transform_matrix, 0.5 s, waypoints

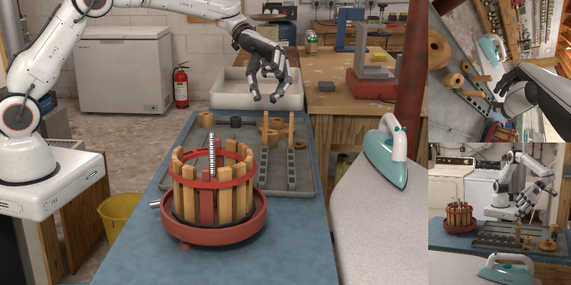R 636 362 187, 10 -61 -79, 99 16 0, 24, tips 21 44 177, 33 89 178, 9 89 178, -14 57 94, -30 56 84. Base. Camera 941 -816 538, -34 86 -38, 93 36 -2
matrix: -0.128 0.986 0.104 0.636 0.778 0.165 -0.606 0.362 -0.615 0.003 -0.789 0.187; gripper: 0.024; thumb: 0.021 0.044 0.177; index: 0.033 0.089 0.178; middle: 0.009 0.089 0.178; ring: -0.014 0.057 0.094; little: -0.030 0.056 0.084
base: 0.000 0.000 0.000

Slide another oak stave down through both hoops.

matrix: -0.134 0.985 0.113 0.639 0.781 0.175 -0.600 0.374 -0.610 0.007 -0.792 0.164; ring: -0.014 0.057 0.093; little: -0.030 0.056 0.085
